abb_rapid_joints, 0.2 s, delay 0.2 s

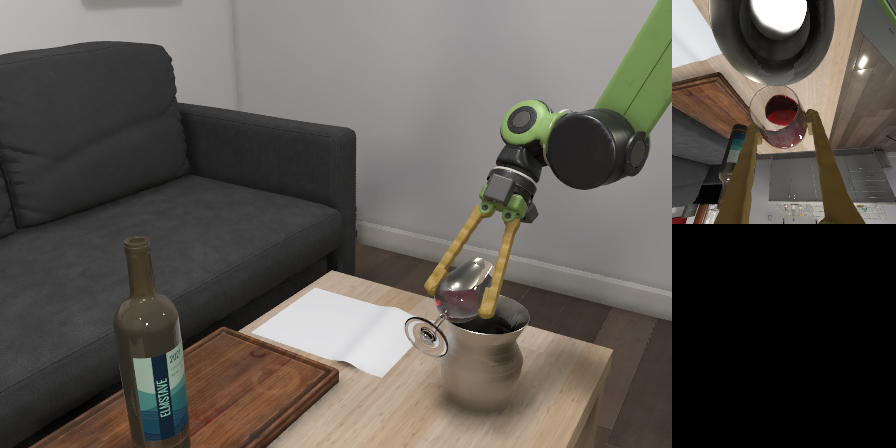R joints -28 30 155 37 92 74, 441 382 207, -32 51 -80, -75 -66 -12, 67. Torso joints 24. Camera -314 709 632, 91 -18 -37, -20 -98 0
MoveAbsJ [-27.6,29.5,155.0,36.6,91.9,74.4], vmax, fine, tool0;
g_MoveTo 67.1;
Set_torso [24.2];

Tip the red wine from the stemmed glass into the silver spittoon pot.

MoveAbsJ [-24.2,33.2,157.1,46.1,96.6,76.2], vmax, fine, tool0;
g_MoveTo 57.0;
